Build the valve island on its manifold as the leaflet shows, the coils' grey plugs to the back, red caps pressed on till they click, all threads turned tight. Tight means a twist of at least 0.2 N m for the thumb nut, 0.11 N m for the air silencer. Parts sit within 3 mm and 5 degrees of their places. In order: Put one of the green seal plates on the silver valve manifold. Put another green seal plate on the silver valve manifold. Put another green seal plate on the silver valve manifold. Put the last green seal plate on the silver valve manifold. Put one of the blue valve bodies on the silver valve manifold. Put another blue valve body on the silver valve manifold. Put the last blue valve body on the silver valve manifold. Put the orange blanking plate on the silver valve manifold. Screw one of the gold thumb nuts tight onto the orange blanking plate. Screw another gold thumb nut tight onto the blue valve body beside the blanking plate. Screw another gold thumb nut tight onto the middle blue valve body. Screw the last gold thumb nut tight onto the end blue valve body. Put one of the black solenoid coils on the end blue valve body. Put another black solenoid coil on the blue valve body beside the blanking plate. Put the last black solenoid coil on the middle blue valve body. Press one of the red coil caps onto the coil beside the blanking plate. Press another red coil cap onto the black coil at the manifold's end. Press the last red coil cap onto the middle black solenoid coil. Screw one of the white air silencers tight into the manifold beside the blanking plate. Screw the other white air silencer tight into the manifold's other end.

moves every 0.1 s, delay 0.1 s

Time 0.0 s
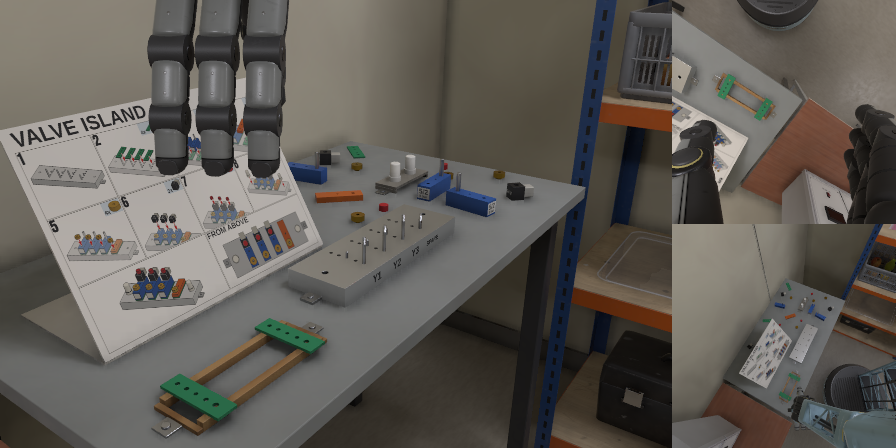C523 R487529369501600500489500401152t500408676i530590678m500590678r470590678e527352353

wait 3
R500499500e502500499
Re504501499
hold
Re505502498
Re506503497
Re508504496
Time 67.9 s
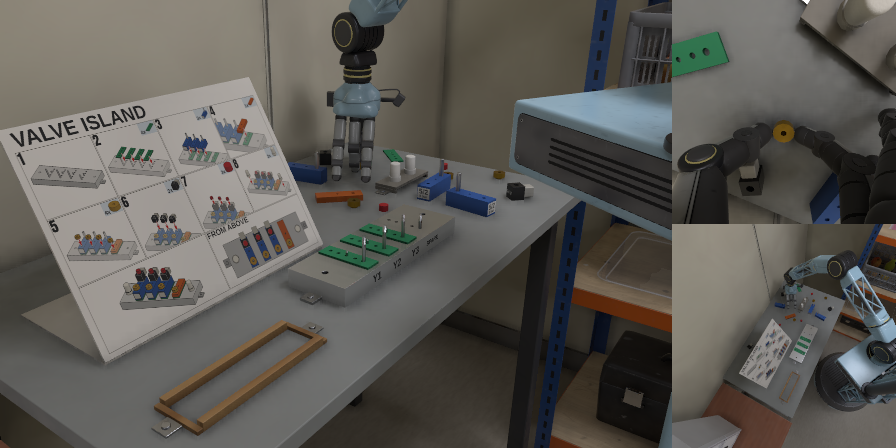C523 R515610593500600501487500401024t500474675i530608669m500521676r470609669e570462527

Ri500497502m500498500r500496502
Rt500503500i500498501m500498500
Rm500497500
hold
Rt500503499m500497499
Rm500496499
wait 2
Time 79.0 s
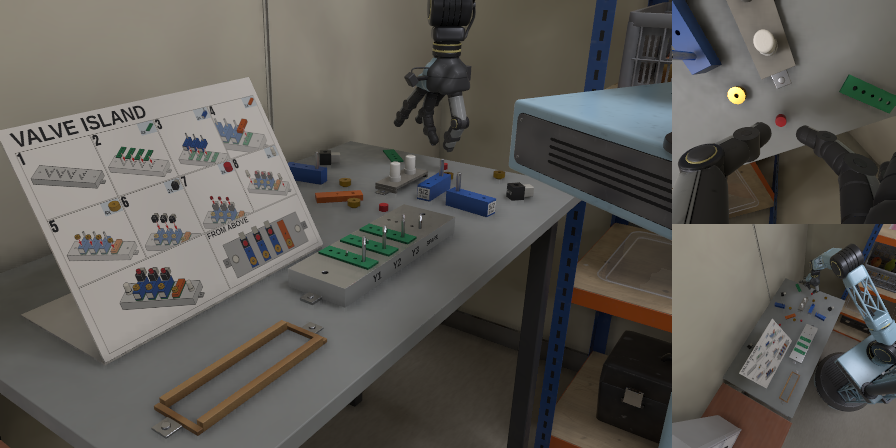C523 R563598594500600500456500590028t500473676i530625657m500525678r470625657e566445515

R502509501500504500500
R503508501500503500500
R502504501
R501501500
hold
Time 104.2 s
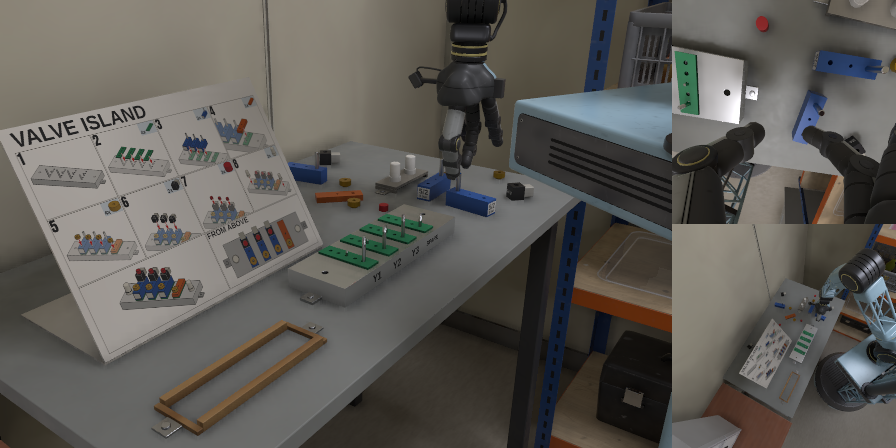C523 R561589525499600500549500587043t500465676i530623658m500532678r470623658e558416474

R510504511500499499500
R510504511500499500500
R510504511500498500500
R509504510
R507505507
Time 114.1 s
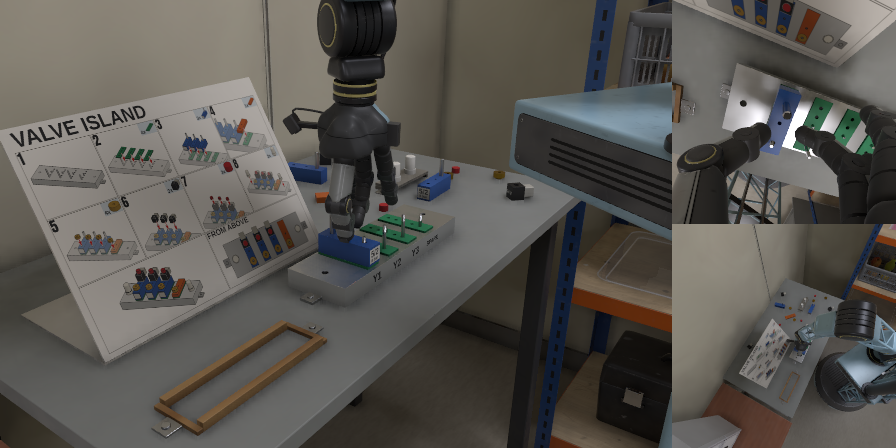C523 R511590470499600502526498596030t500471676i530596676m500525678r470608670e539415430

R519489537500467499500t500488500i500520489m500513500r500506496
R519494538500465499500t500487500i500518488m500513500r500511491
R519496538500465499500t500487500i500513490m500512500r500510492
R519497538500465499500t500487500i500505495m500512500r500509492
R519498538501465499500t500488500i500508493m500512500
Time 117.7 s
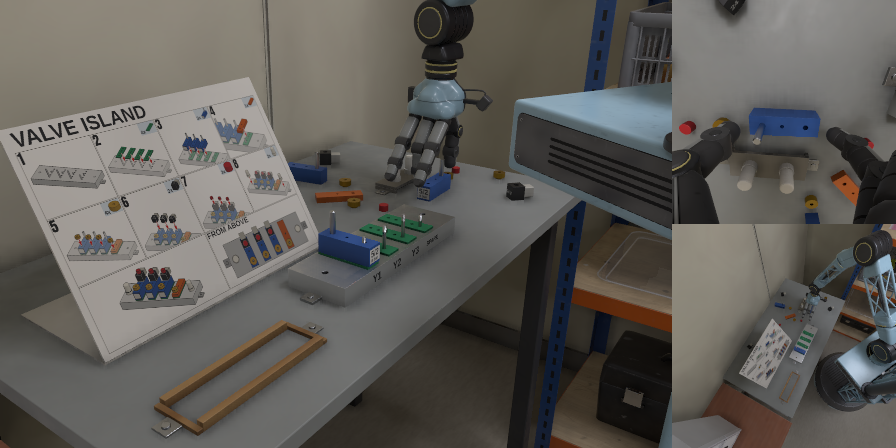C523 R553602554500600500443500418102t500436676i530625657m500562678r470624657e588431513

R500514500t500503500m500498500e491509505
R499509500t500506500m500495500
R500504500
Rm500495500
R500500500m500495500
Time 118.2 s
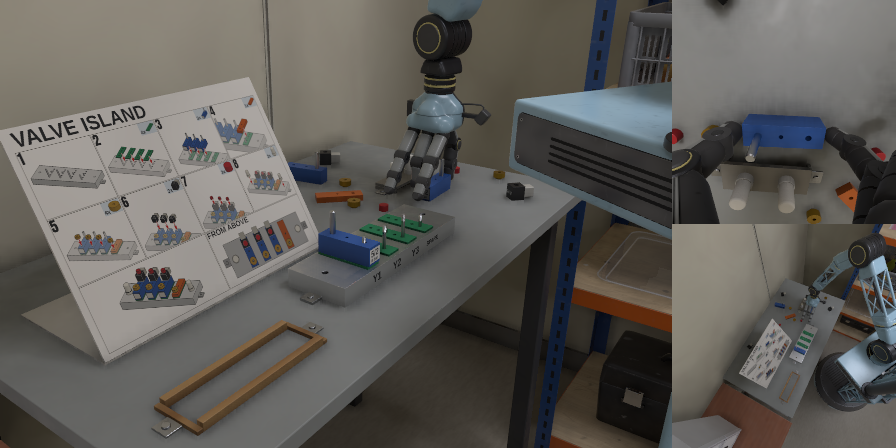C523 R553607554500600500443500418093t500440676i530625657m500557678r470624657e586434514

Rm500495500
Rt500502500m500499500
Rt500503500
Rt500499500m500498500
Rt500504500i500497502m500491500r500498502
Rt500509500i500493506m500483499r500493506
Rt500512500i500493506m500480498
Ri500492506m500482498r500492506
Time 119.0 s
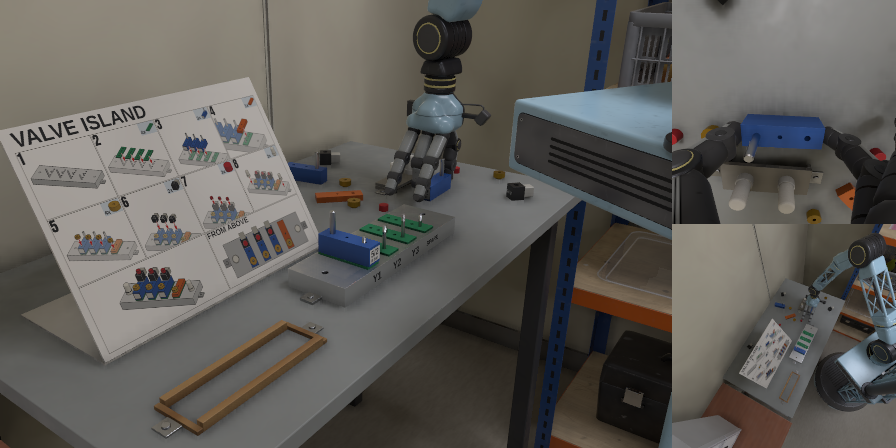C523 R553607554500600500443500418087t500442676i530619661m500552678r470619661e585434514

Rt500514499i500492506m500480498r500492506
R500495499i500492506r500492506
R500485498i500492505r500492505
R497475494500497500500i500492505r500492505
R494468487500492500500i500492505r500492505
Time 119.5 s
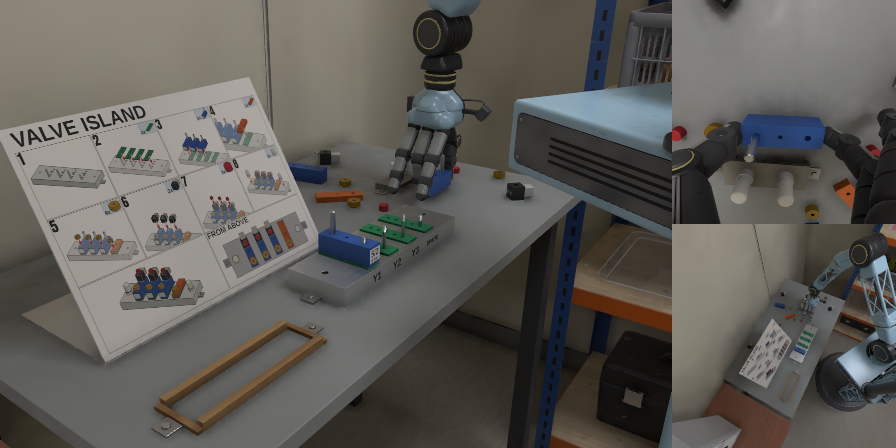C523 R553602553500600500444500417086t500443676i530607670m500552678r470607670e587430512

R490468479500487500500i500492505r500492505
R488473472500483500500i500492504r500492504
R486479468500480500500
R484484466499479500500
R484487465499480499500i500497501r500497501
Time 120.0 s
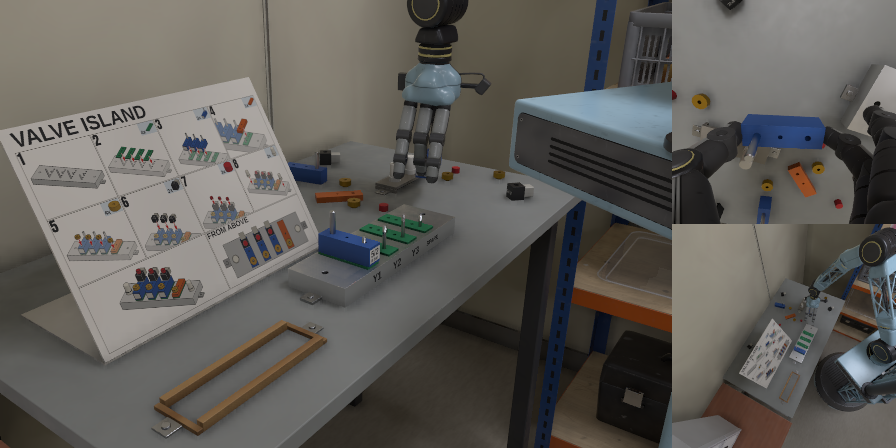C523 R546590539500600501470500405086t500443676i530597675m500552678r470597675e589419501

R484490465499480499500
R483492464500480500500
R484494464500480500500
R484495463500480500500
R483496463499480500500
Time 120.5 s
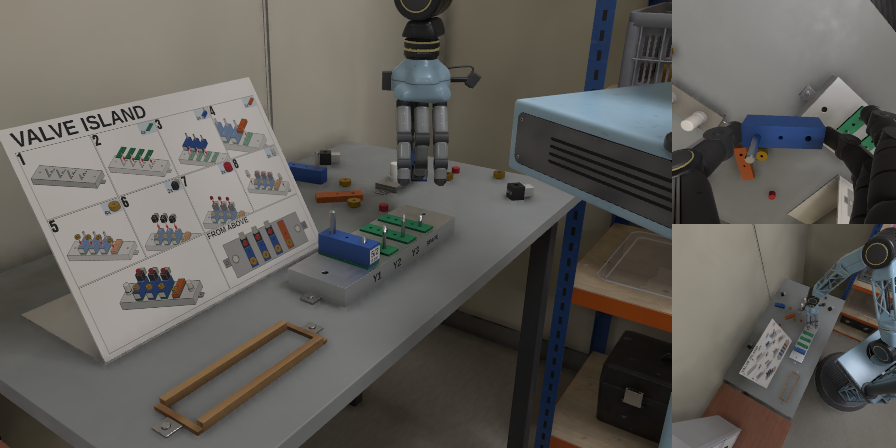C523 R538586521500600501505501400086t500443676i530595676m500553678r470595676e586415494

R483496463499481500500
R483496463499481500500
R483497462499480500500
R483497463500480500500
R484497464500480500500e486496485
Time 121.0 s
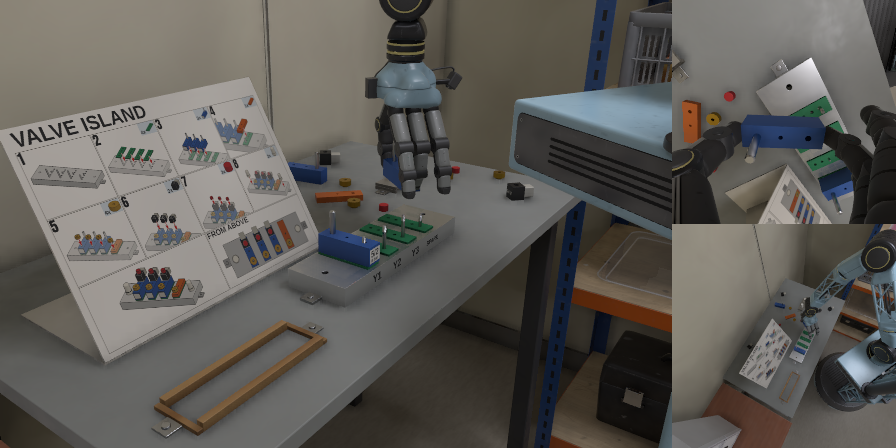C523 R530585503500600500539500408086t500443676i530595676m500553678r470595676e581412488

R483497463500480500500e486497486
R483497463499480500500e488498489
R484498463499480500500e489499490
R484499464499480500500e488500491
R484501465500481500500e486502492
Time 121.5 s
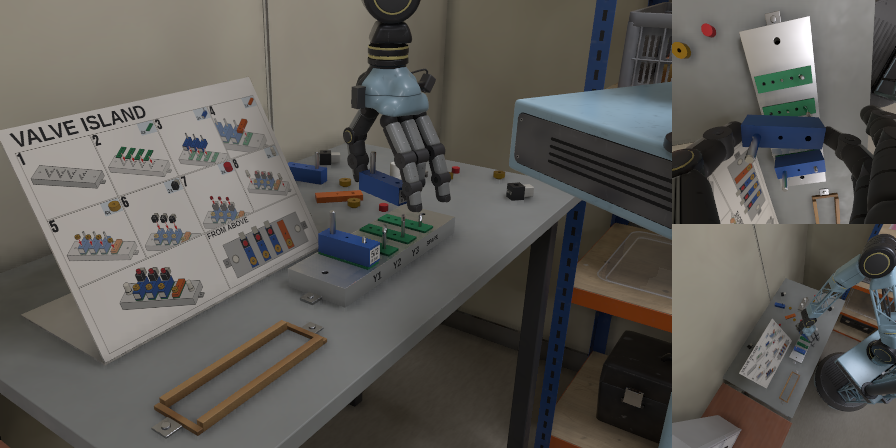C523 R522584485500600500568500427086t500443676i530595676m500553678r470595676e574411481

R487504471500485500500
R492509481500490500500
R496510490499495500500
hold
hold
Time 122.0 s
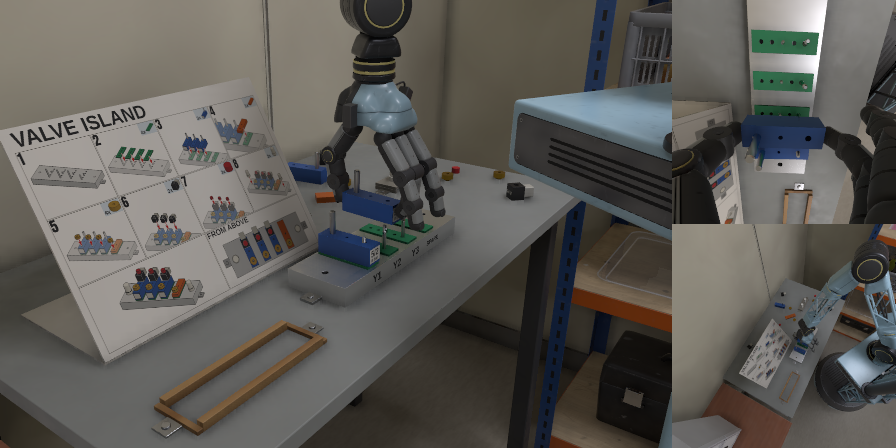C523 R518587476501600500579499439086t500443676i530595676m500553678r470595676e567413481

hold
hold
hold
R498500499
R497501499499499499500
R497502499
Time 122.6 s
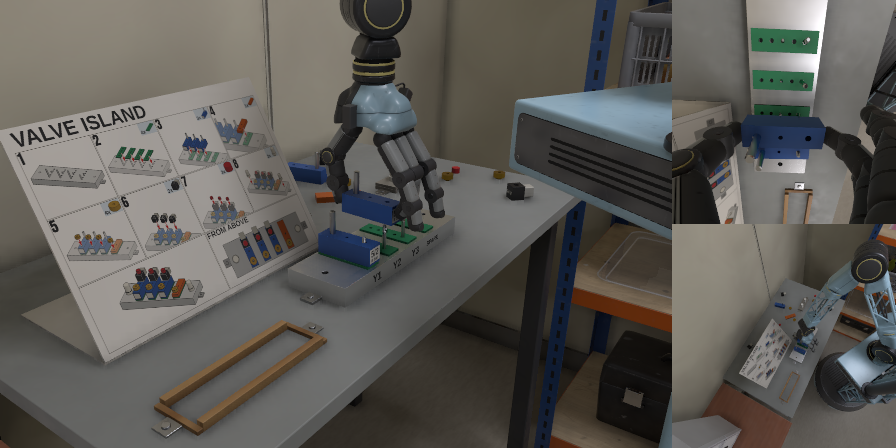C523 R517587475501600499579499439086t500443676i530595676m500553678r470595676e567414481

R499503500500500499500
R500504499
R500504499
R500505501
R500505501
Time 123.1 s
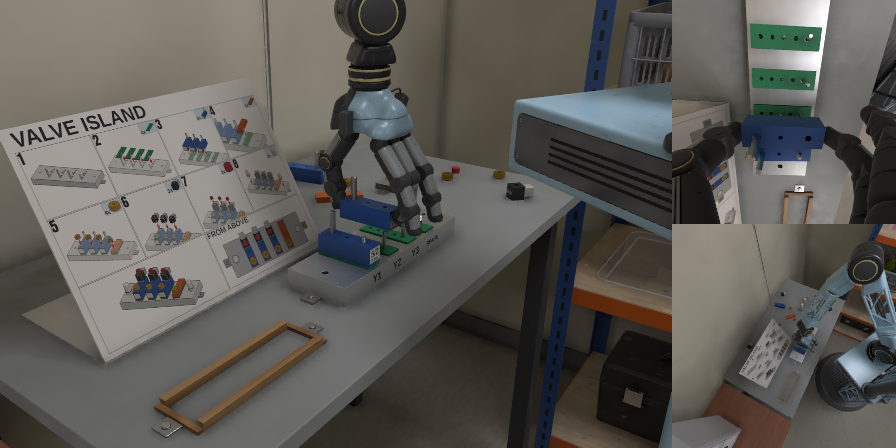C523 R517590476502600499579498439086t500443676i530595676m500553678r470595676e565416482

R500506500
R500506500
R500505500
R500505500
R500505500
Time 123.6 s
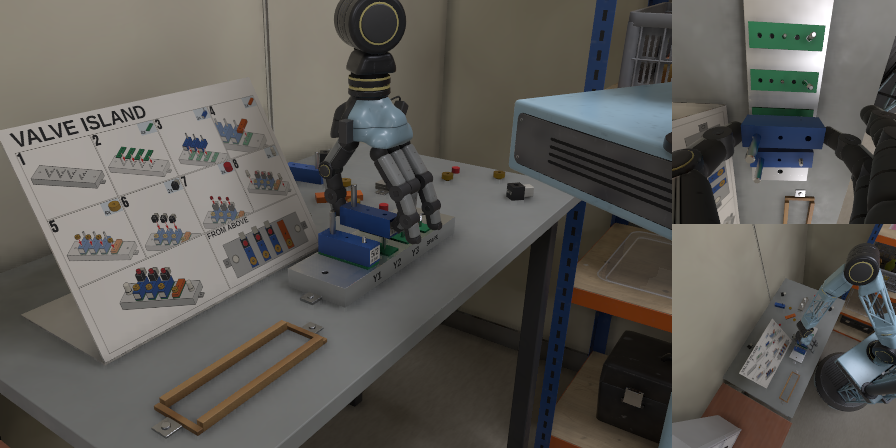C523 R517593476502600499579498439086t500443676i530595676m500553678r470595676e562417482

R500506500
R500506500
R500506500
R500505500
R501505500
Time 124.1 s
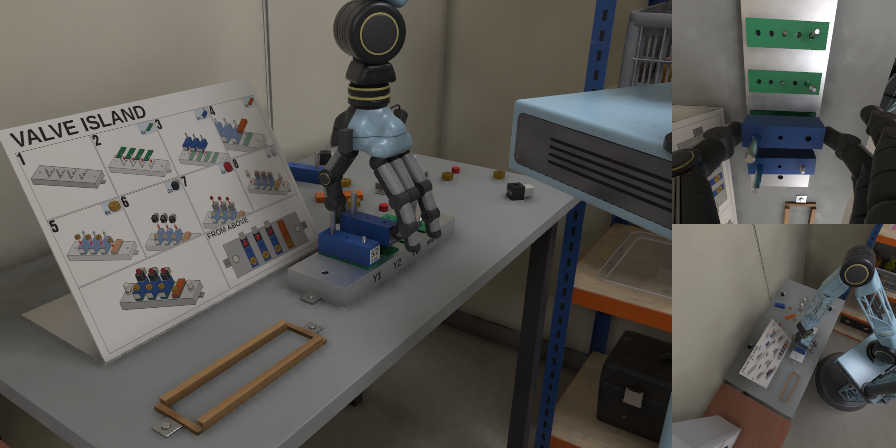C523 R517596476502600499579498439086t500443676i530595676m500553678r470595676e559420483

R501505500
R500506500
R500506500
R500504500
hold
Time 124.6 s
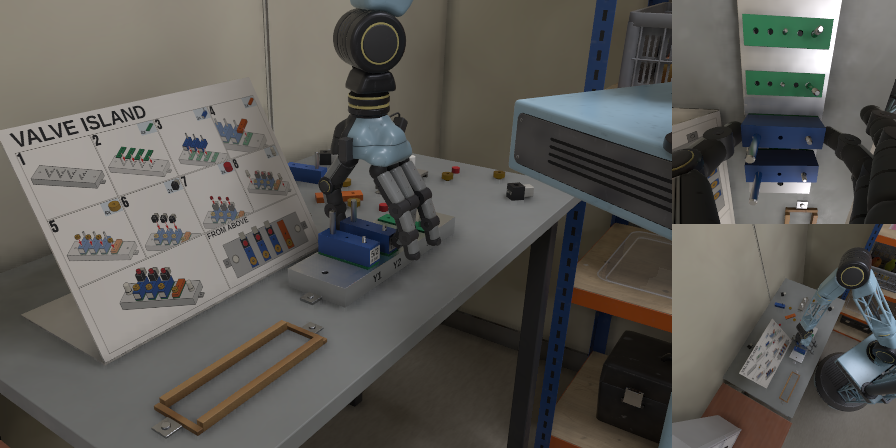C523 R517599476502600499579498439086t500443676i530595676m500553678r470595676e556421483

hold
Rm500481498
Rt500506500m500491499
Rt500499500m500500501
R500499500m500501500
R500496500t500499500
R501488501m500500499
R504481504t500499501m500501500
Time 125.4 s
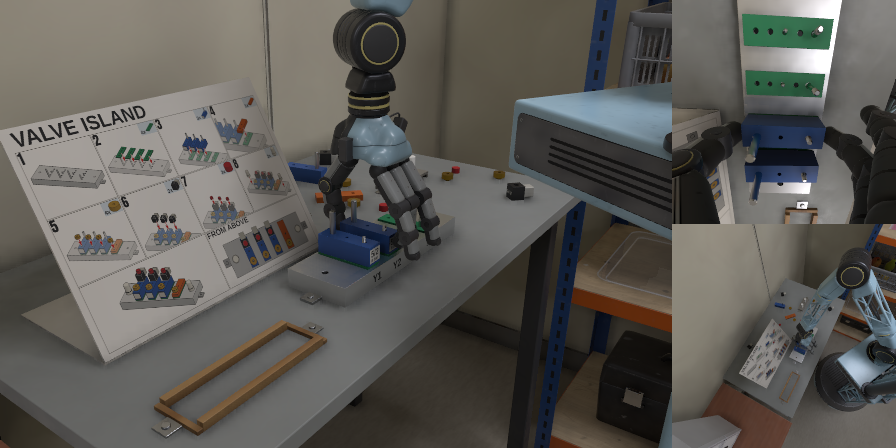C523 R517598476502600499579498439090t500441676i530595676m500555678r470595676e558420483

R515481520t500495501m500504500
R527487537t500493501i500507497m500506500r500507497
R537494551t500491500i500518490m500508500r500518490
R541498554499501500500t500491500i500520488m500508500r500520488
R537500549500507500500t500493499i500518488m500506500r500518488
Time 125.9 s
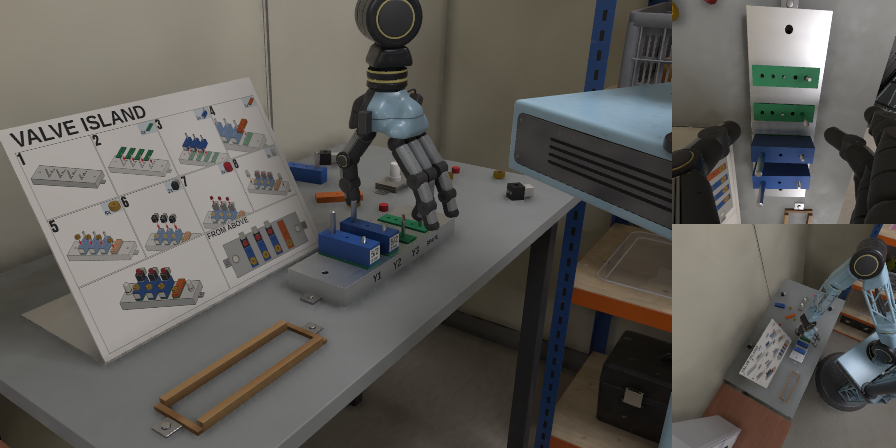C523 R528591491502600499579498439105t500434677i530606670m500562678r470606670e577417492

R530501540500515500500t500493499i500515489m500499500r500515489
R520500529501525500500t500499499i500510492
R514500522501533499500t500504500
R509499519501536499500t500508500
R506500519501537499500t500507500e492498493
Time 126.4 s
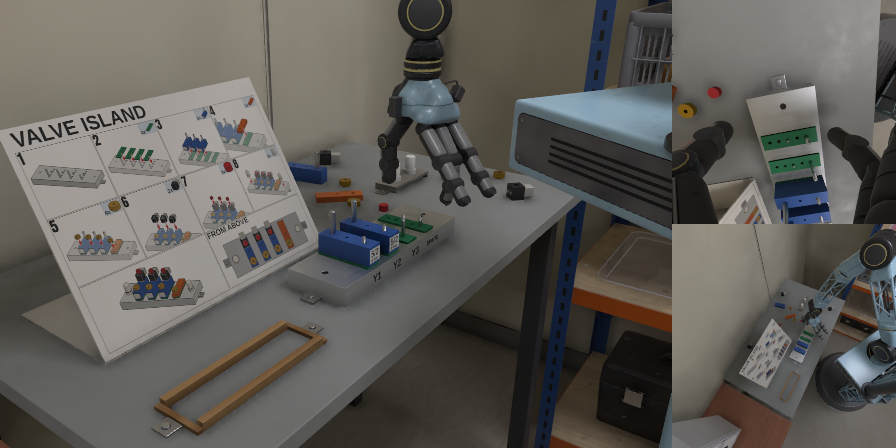C523 R540591507501600499551498414110t500430676i530622660m500563678r470625657e584416495

R503500519501537500500
R500500520501536500500t500501500m500496500
R497500520501536500500t500506501i500501499m500486500r500497503
R494500519501536500500t500501500i500504496m500501500r500500499
R490500518501536500500m500504500r500500499
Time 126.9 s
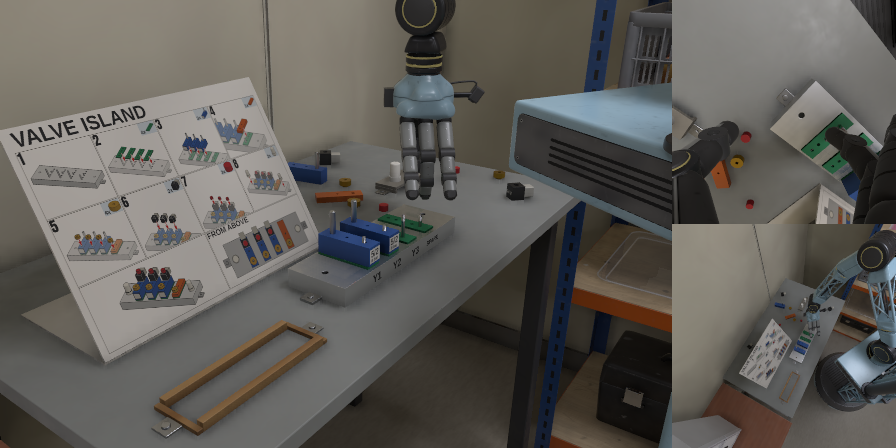C523 R540592517501600499489499401095t500436676i530620661m500555678r470623658e580417494

R489500516501536500500r500502498
R488500516500536500500
R487500515500536500500
R487500515501536500500
R486500515501536500500
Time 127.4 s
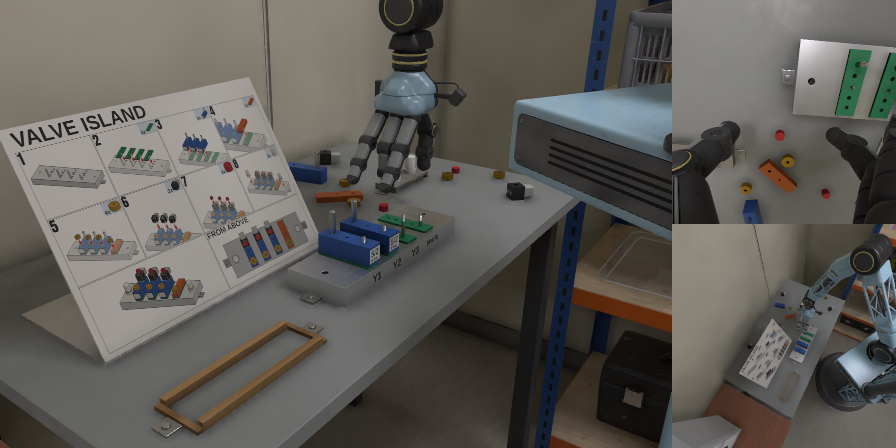C523 R534592526501600499432500427102t500436676i530620661m500561678r470625657e573419492

R486500514501536500500
R486500515500536500500e478506493
R487500515500536500500e478506492
R486500515501536500500e479507493
R487500515501536500500e480507493
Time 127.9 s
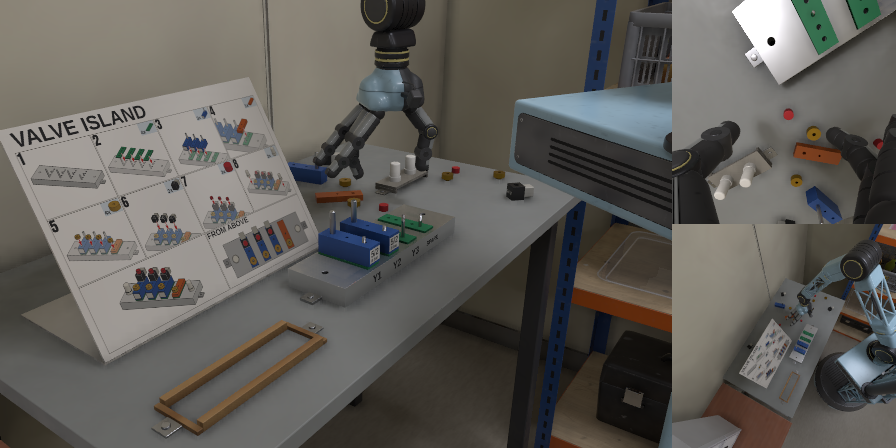C523 R527592533501600499401501483102t500436676i530620661m500561678r470625657e562422489

R486500515501536500500
R486500515500536500500
R486500514500536500500
R487500515501537500500
R487500514501536500500
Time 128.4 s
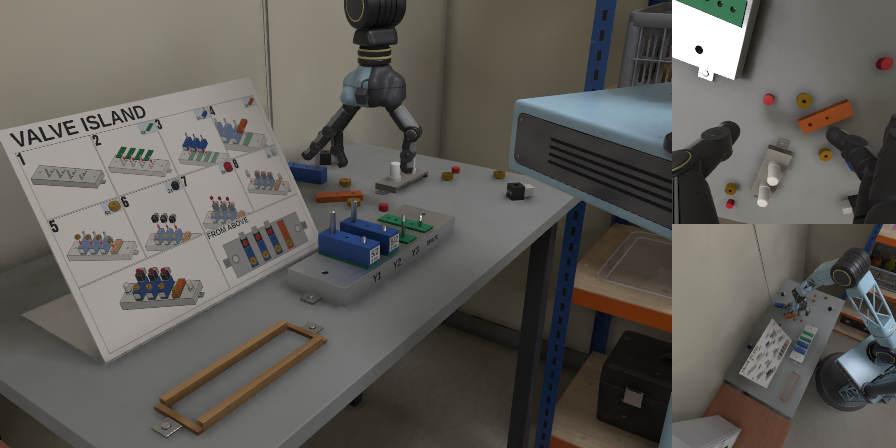C523 R521592541501600499411501545102t500436676i530620661m500561678r470625657e552426486

R486500515501536500500
R486500515500536501500
R486500515500536501500
R487501514500536500500
R487501515501536500500
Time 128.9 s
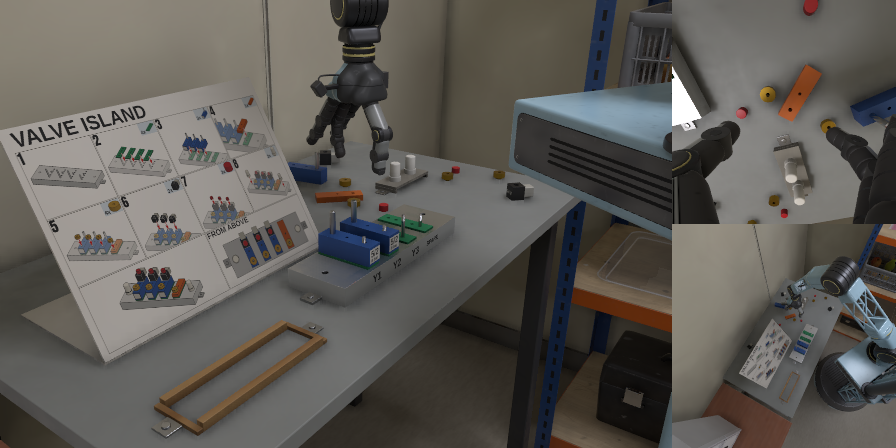C523 R514592548501600499456501590102t500436676i530620661m500561678r470625657e542433483

R486500515501536500500e477515490
R486499515501536500500e478516490
R486500515500536500500e479517492
R486501515500536501500e481518493
R487501515501536501500e481518493
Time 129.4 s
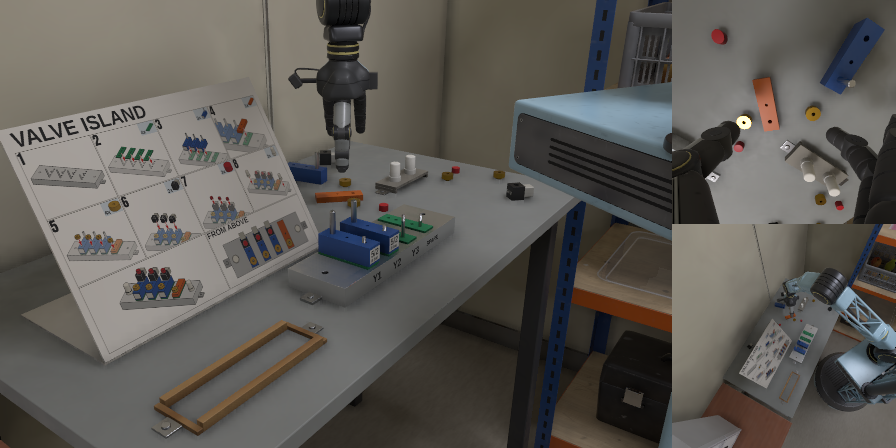C523 R507592556501600499519501598102t500436676i530620661m500561678r470625657e532441479

R487500514501536500500
R487500514500537500500
R486500515500537500500
R487501516500536500500
R486501515501536500500
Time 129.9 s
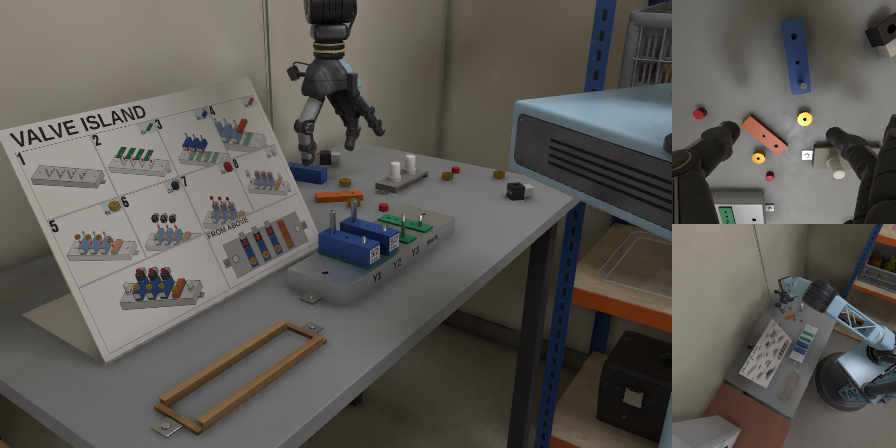C523 R500592563501600499574500567102t500436676i530620661m500561678r470625657e523451477

R486500514501536501500
R486500514501536501500
R487500515500536501500e486523499
R487501516500536500500
R487502515500536500500
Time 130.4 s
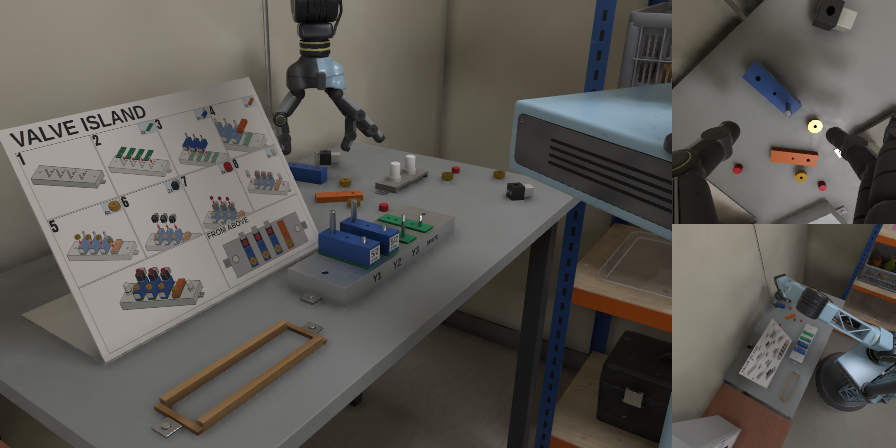C523 R493593571500600500600500509102t500436676i530620661m500561678r470625657e516462476

R488504514500535501500
R489506512500533501500
R492508509500524501500
R495511505501515500500
R499507503
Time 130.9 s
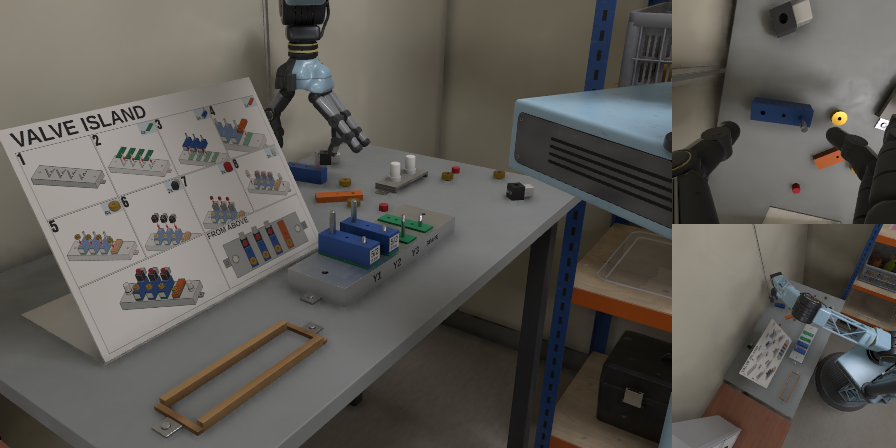C523 R488595577500600500591500458102t500436676i530620661m500561678r470625657e513472478

R500503500500502500500
R500499500
hold
hold
R501507500
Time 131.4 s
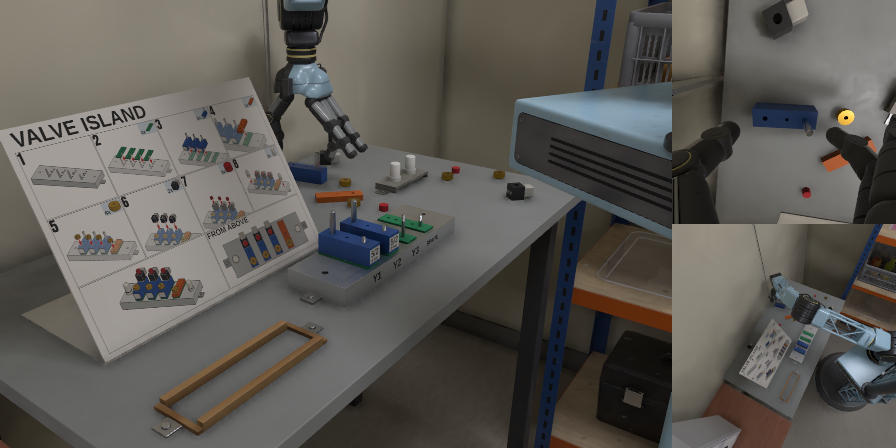C523 R488597577500600500589500454102t500436676i530620661m500561678r470625657e513473478

R502515501
R502520501500501500500e497513502
R501518501e497512501
R500516499e497511500
R500513500t500504500m500499500
